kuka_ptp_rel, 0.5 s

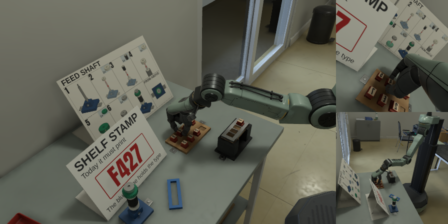R joints -8 34 74 -19 -76 31, 790 49 32, 0 0 -100, 92 -40 0, 7, tips 20 37 149, 21 74 150, 8 52 90, -14 49 80. Torso joints 591. Camera 584 774 749, 25 -73 -64, -96 -27 -7

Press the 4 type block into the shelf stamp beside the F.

GRIP(0.0)
SET_thumb({thumb_x 1.7, thumb_y 4.9, thumb_z -1.5})
SET_index({index_x 1.2, index_y -4.8, index_z -1.9})
SET_middle({middle_x 0.1, middle_y 0.1, middle_z -6.0})
SET_ring({ring_x 0.0, ring_y 0.1, ring_z -6.0})
